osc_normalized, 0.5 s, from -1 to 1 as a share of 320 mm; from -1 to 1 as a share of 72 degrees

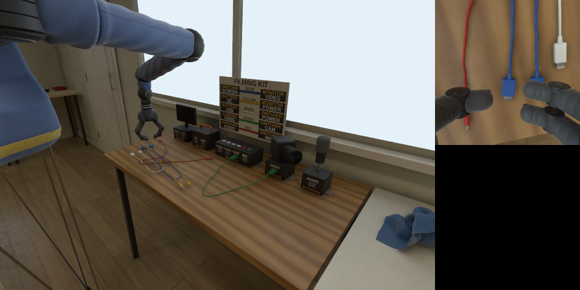R 771 57 56, 1 1 -100, -79 62 -1, 31, tips 0 -28 159, 15 26 160, -15 26 160. Base. Camera -229 -840 540, 84 39 -38, 42 -91 -1

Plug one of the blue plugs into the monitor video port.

[-0.005, 0.000, -0.030, 0.008, 0.012, 0.002, 0.58, 0.000, 0.000, 0.000, 0.000, 0.000, 0.000, 0.000, 0.000, 0.000, 0.000, 0.000, 0.000]
